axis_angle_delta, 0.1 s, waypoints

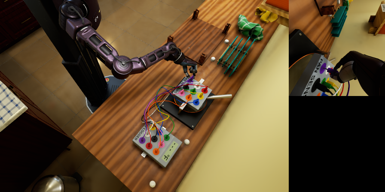R 659 -228 175, 34 -69 -64, 88 47 -4, 2, tips 15 29 105, 14 50 105, 6 38 55, -8 35 49, -18 34 45. Base. Camera 476 -764 942, -7 46 -89, 99 12 -2

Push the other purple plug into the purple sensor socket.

position: 0.0 -0.1 -0.5; rotation: 0.92 -0.36 -0.14 0.1; gripper: 0.1; thumb: 0.0 0.7 -0.2; index: 0.1 -0.6 -0.1; middle: 0.0 0.0 0.0; ring: 0.0 0.0 0.0; little: 0.0 0.0 0.0
base: 0.0 0.0 0.1
